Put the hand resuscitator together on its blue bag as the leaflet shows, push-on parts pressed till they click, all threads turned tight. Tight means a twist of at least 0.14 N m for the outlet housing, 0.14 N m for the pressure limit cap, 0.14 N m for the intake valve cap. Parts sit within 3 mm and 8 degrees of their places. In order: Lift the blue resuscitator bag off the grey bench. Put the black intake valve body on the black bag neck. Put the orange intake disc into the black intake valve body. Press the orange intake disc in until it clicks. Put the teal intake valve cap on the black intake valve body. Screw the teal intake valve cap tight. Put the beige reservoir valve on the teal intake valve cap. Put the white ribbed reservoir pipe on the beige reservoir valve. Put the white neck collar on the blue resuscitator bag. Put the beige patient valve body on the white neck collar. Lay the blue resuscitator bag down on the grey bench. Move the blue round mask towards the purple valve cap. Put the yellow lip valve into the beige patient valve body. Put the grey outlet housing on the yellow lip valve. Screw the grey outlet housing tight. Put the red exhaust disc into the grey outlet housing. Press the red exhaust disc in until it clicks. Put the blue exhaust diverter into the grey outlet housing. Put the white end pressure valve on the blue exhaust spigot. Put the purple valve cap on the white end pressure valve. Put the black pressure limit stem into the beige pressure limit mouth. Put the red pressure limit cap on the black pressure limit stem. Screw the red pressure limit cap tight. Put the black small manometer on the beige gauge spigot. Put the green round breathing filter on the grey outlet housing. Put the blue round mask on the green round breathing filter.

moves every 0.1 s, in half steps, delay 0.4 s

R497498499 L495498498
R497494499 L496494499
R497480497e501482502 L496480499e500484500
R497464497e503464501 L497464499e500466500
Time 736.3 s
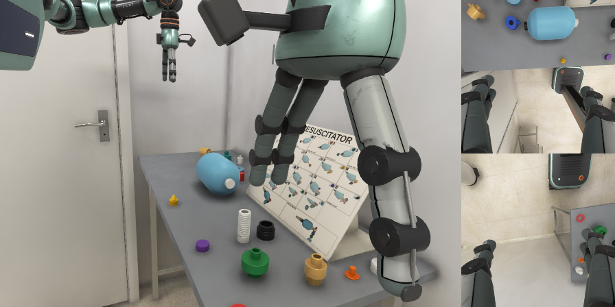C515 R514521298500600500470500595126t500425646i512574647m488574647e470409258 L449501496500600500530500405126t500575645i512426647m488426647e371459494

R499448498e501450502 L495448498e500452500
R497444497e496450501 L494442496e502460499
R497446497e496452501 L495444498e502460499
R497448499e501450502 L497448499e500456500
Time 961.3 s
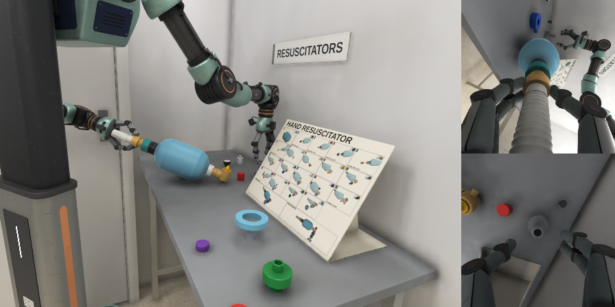C515 R535571529499600500567500574066t500458646i512541647m488541647e488505465 L408561518593532481535407513032t500524644i512475646m488476646e321512464

R496542499
R496546499
R497546499
R497546499
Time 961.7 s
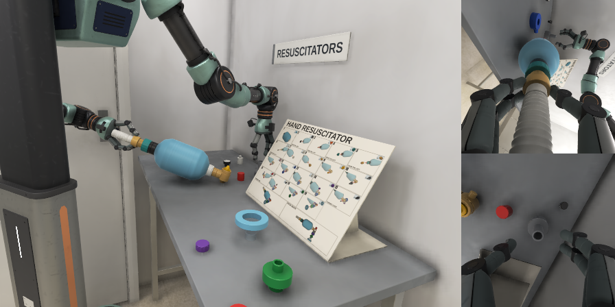C515 R534574530500600500567500574066t500458646i512541647m488541647e487506466 L408561519593532481535407513032t500524644i512475646m488476646e321512464

R499542498
R497534499
R497522499
R497510499
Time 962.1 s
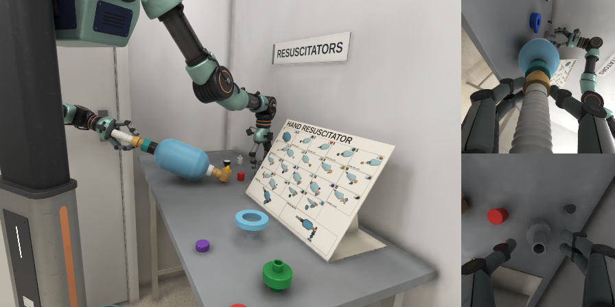C515 R533583530499600500567501574066t500458646i512541647m488541647e486505469 L408561519593532481535407513032t500524644i512475646m488476646e321512464

hold
hold
hold
hold
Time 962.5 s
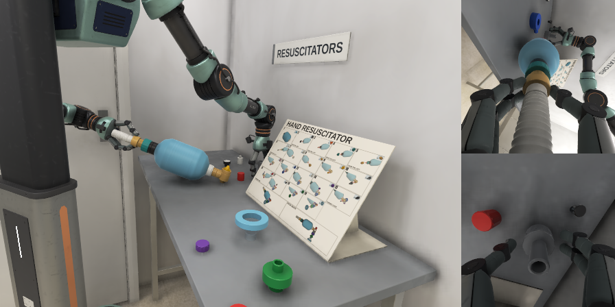C515 R533591530499600500567500574066t500458646i512541647m488541647e486503473 L408561519593532481535407513032t500524644i512475646m488476646e321512464

hold
R499496498
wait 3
Rt500508500i500492500m500492500
Rt500512500i500488500m500488500
Rt500512500i500488500m500488500
Rt500505499i500496499m500496499
Rt500519494i500485496m500485496
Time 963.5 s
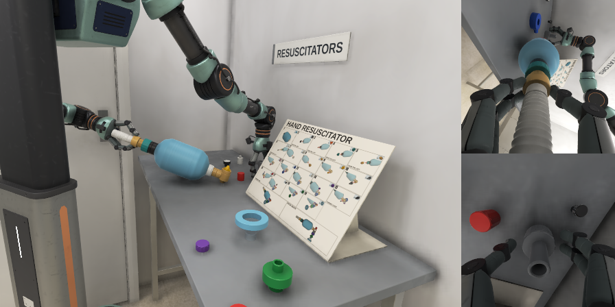C515 R533591530500600500568500574066t500458646i512541647m488541647e486503473 L408561519593532481535407513032t500524644i512475646m488476646e321512464

Rt500506498i500496499m500496499
Rt500520494i500484497m500484497
Rt500534485i500473491m500473491
Rt500539480i500468488m500467488
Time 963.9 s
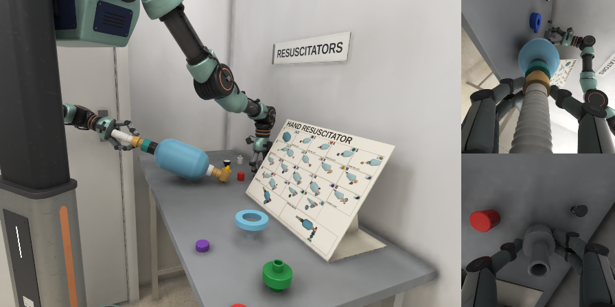C515 R533591530500600500568500574044t500469646i512530647m488530647e486503473 L408561519593532481535407513032t500524644i512475646m488476646e321512464

Rt500537482i500471489m500470489
Rt500532486i500473491m500472491
Rt500529488i500476492m500474492
Rt500527490i500477493m500476493 Lt500463482i500535483m500533484
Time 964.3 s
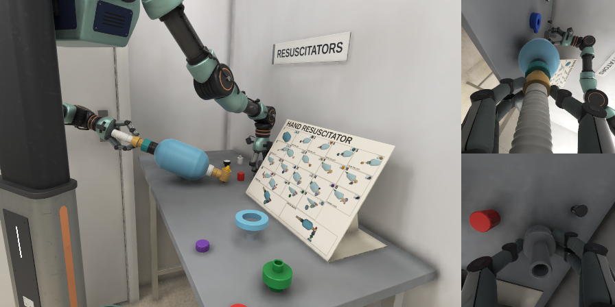C515 R533591530500600500568500574038t500472645i512527646m488528646e486503473 L408561519593532481535407513032t500524644i512475646m488476646e321512464

Rt500526490i500478493m500477493
Rt500525491i500479494
R499486498i500480494m500478494
R499468498t500524492m500479494
R497446499500494500500
R492430496501486502500
R488432496501468504500
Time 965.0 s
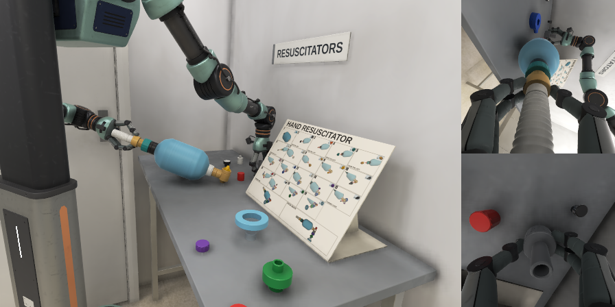C515 R533591530500600500568500574038t500473644i512527646m488529646e486503473 L408561519593532481535407513032t500524645i512475646m488476645e321512464

R480452492502448506500
R474476492505432507500t500523492i500481494m500480494
R469490492505426507500
R469494492506422506500
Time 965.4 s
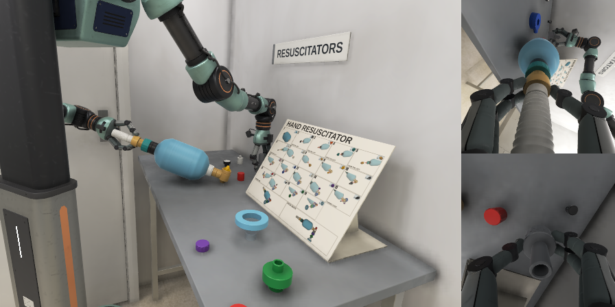C515 R533582530499600500564500577038t500472645i512527646m488529646e486505468 L408561519593532481535407513032t500524645i512475646m488476645e321512464

R468494492509420507500i500482495
R469494490509420507500
R469492490509420507500
R469492490511420507500
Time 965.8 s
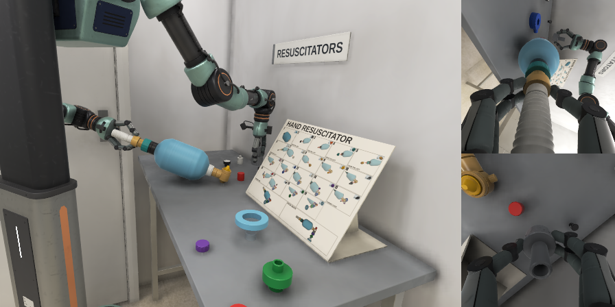C515 R528576529495600501526500596039t500472645i512527646m488529646e486507463 L408561518593532481535407513032t500524645i512475646m488476645e321512464

R469492490513420506500
R468492488513422506500
R468490488515420505500
R468490488517420505500
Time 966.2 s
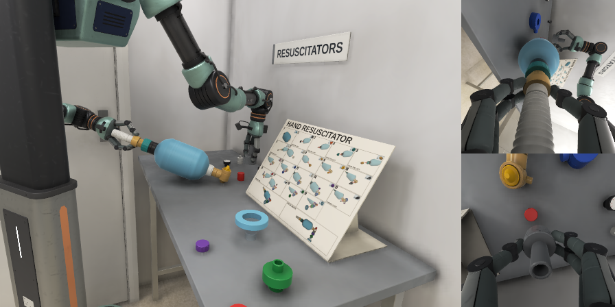C515 R522575527489599503471494595039t500472645i512527646m488529646e484509460 L408561519593532481535407513032t500524645i512475646m488476645e321512464

R468490486517422505500
R468490488517422505500
R468490488518422504500
R466488487519422506500
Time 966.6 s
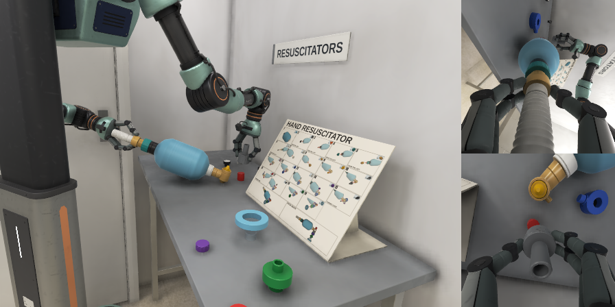C515 R515573525482598504425484564039t500472645i512527646m488529646e483511456 L408561519593532481535407513032t500524645i512475646m488476645e321512464

R465488485521422505500
R468488486521424505500
R467488484523422505500
R470488487521430505500
